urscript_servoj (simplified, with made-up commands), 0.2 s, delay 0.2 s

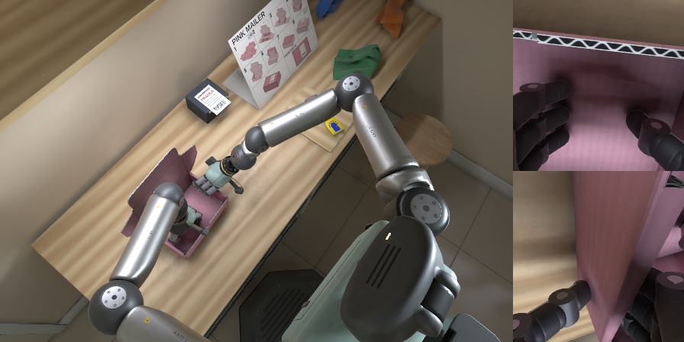R joints 89 38 -114 103 -31 -15 46, 601 -70 869, 40 42 -82, -27 91 33, 4, tips 0 -14 143, 23 7 145, 0 8 146, -23 8 146. L joints 90 17 -111 86 -69 2 78, 543 73 841, 0 -1 -100, -16 99 -1, 47, tips 0 33 145, 23 -32 147, 0 -32 146, -23 -32 147. Torso joints 744. Base. Camera 214 185 1999, 23 -33 -91, -75 -66 5
right: servoj([1.5561, 0.6704, -1.9964, 1.7978, -0.5408, -0.2642, 0.7974])
right: rq_move(247)
right: set_thumb([0.000, -0.014, 0.143])
right: set_index([0.023, 0.007, 0.145])
right: set_middle([0.000, 0.008, 0.146])
right: set_ring([-0.023, 0.008, 0.146])
left: servoj([1.5762, 0.2993, -1.9292, 1.4959, -1.2016, 0.0330, 1.3664])
left: rq_move(160)
left: set_thumb([0.000, 0.033, 0.145])
left: set_index([0.023, -0.032, 0.147])
left: set_middle([0.000, -0.032, 0.146])
left: set_ring([-0.023, -0.032, 0.147])
set_torso([0.744])
set_base([0.000, 0.000, 0.0000])

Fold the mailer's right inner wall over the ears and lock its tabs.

right: servoj([1.6132, 0.5482, -2.0313, 1.7833, -0.6868, -0.3586, 0.8875])
right: rq_move(255)
right: set_thumb([0.000, 0.007, 0.131])
right: set_index([0.023, -0.005, 0.139])
right: set_middle([0.000, -0.007, 0.139])
right: set_ring([-0.023, -0.011, 0.136])
left: servoj([1.5616, 0.3063, -1.9364, 1.4911, -1.1871, 0.0269, 1.3594])
left: rq_move(136)
left: set_thumb([0.000, 0.044, 0.146])
left: set_index([0.023, -0.036, 0.147])
left: set_middle([0.000, -0.033, 0.146])
left: set_ring([-0.023, -0.035, 0.147])
set_torso([0.743])
